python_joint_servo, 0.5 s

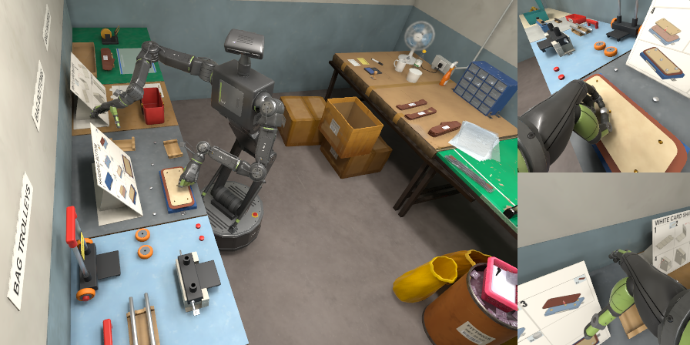R joints 106 62 -117 105 -137 70 -38, 581 -384 242, 55 18 -82, 30 -95 -1, 96, tips 15 -31 112, 21 125 112, 4 125 113, -12 125 109, -29 121 88. L joints 29 19 -63 108 -8 -90 113, 467 31 52, 31 -36 -88, -76 -66 1, 4, tips 18 -33 106, 19 -59 108, 6 -45 64, -10 -42 57, -21 -41 52. Torso joints 471. Base. Camera 1219 944 1332, -61 -38 -70, -64 76 15
right.servo_j([1.852, 1.084, -2.045, 1.834, -2.394, 1.221, -0.669])
right.gripper.move(0.096)
right.move_thumb(0.015, -0.031, 0.112)
right.move_index(0.021, 0.125, 0.112)
right.move_middle(0.004, 0.125, 0.113)
right.move_ring(-0.012, 0.125, 0.109)
right.move_little(-0.029, 0.121, 0.088)
left.servo_j([0.513, 0.337, -1.099, 1.888, -0.137, -1.563, 1.980])
left.gripper.move(0.004)
left.move_thumb(0.018, -0.033, 0.106)
left.move_index(0.019, -0.059, 0.108)
left.move_middle(0.006, -0.045, 0.064)
left.move_ring(-0.010, -0.042, 0.057)
left.move_little(-0.021, -0.041, 0.052)
torso.move(0.471)
base.move(0.000, 0.000, 0.000)

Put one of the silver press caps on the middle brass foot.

right.move_thumb(0.014, -0.032, 0.112)
right.move_middle(0.004, 0.126, 0.112)
left.servo_j([0.539, 0.313, -1.118, 1.830, -0.130, -1.540, 1.996])
left.gripper.move(0.000)
left.move_thumb(0.018, -0.034, 0.105)
left.move_index(0.019, -0.055, 0.106)
left.move_middle(0.006, -0.045, 0.065)
left.move_ring(-0.010, -0.043, 0.057)
